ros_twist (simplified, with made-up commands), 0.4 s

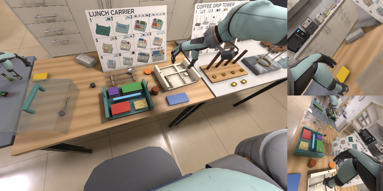R 450 -280 213, 0 0 -100, 67 74 0, 53, tips 13 6 105, 18 72 105, 4 72 105. L 652 380 117, -1 -1 -100, -97 24 1, 63, tips 13 -2 105, 18 -77 105, 3 -77 105. Base. Camera 180 -23 509, 47 -19 -86, -28 -96 6

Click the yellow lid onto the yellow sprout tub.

right_twist: {linear: {x: 0.000, y: 0.000, z: 0.000}, angular: {x: 0.00, y: 0.00, z: 0.00}}
right_gripper: {position: 0.053}
right_thumb: {thumb_x: 0.000, thumb_y: 0.000, thumb_z: 0.000}
right_index: {index_x: 0.000, index_y: 0.000, index_z: 0.000}
right_middle: {middle_x: 0.000, middle_y: 0.000, middle_z: 0.000}
left_twist: {linear: {x: 0.118, y: 0.035, z: -0.087}, angular: {x: 0.00, y: -0.01, z: 0.51}}
left_gripper: {position: 0.062}
left_thumb: {thumb_x: 0.000, thumb_y: 0.000, thumb_z: 0.000}
left_index: {index_x: 0.000, index_y: 0.000, index_z: 0.000}
left_middle: {middle_x: 0.000, middle_y: 0.000, middle_z: 0.000}
cmd_vel: {linear: {x: 0.000, y: 0.000}, angular: {z: 0.000}}
